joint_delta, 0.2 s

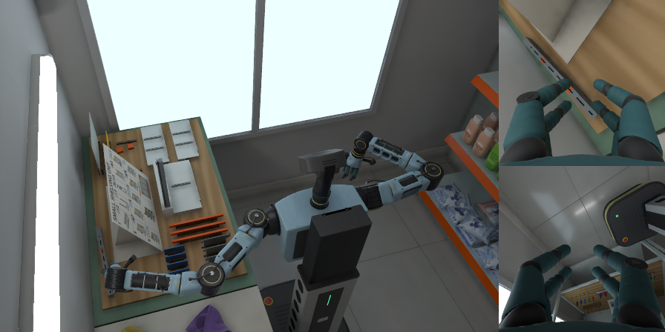R joints 38 93 -33 131 98 -85 -111, 356 -313 43, 6 12 -99, -87 50 0, 30, tips 19 -23 131, 19 24 131, -19 23 131, -19 -24 131. L joints 93 134 -80 62 114 -85 -33, 86 762 95, 56 7 -82, -64 -60 -48, 31, tips 19 23 131, 19 -23 131, -19 -24 131, -19 24 131. Torso joints 564. Base. Camera -866 581 1611, 65 -22 -73, -29 -96 2

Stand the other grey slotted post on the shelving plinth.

R500500500500500501500501t500500500i500500500m500500500r500500500 L502510501538478497403501t500500500i500500500m500500500r500500500 B500500500
